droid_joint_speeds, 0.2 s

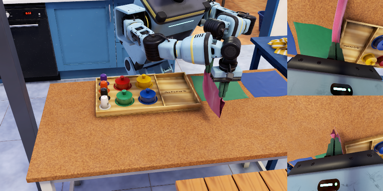R joints 122 18 -80 56 -94 101 -114, 652 -169 173, 0 0 -100, -48 -88 0, 2. L joints 121 -1 -78 82 89 -102 53, 474 -75 175, 1 0 -100, -49 -87 0, 2. Torso joints 372. Base. Camera 1288 -981 838, -69 46 -57, 55 83 0

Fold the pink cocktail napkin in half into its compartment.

[0.00, -0.03, -0.01, -0.05, -0.01, 0.00, -0.02, 0.97, -0.01, 0.02, 0.00, 0.00, 0.00, 0.00, -0.02, 0.97, 0.000, -0.241, -0.152, 0.01]
